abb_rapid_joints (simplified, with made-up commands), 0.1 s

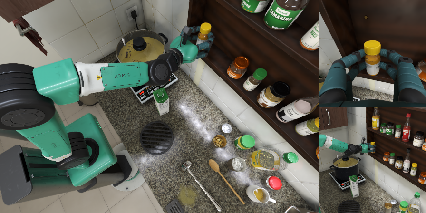R joints 6 14 108 -50 -26 132, 699 23 459, 94 25 -23, 25 -97 0, 28, tips 19 -22 146, 18 22 146, -18 23 146, -18 -23 146. Torso joints 818. Camera 361 -277 897, 15 34 -93, 84 -54 -7
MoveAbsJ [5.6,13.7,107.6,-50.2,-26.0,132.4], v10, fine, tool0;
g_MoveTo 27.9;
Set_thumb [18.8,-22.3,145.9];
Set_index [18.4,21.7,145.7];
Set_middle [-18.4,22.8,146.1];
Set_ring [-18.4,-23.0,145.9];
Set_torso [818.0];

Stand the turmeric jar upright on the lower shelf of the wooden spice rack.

MoveAbsJ [4.7,16.2,104.6,-49.3,-25.3,131.9], v150, fine, tool0;
g_MoveTo 13.0;
Set_thumb [18.4,-6.4,139.9];
Set_index [18.4,-0.5,137.2];
Set_middle [-18.4,-1.2,136.8];
Set_ring [-18.4,1.2,136.8];
